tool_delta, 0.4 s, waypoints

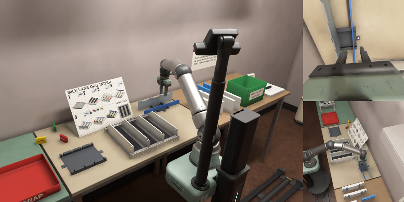R 124 778 1691, 0 100 0, 62 0 -79, 40. Base. Camera 917, 2 45 89, 100 -5 0

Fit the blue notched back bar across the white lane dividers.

R503499608500500501500 B500500500
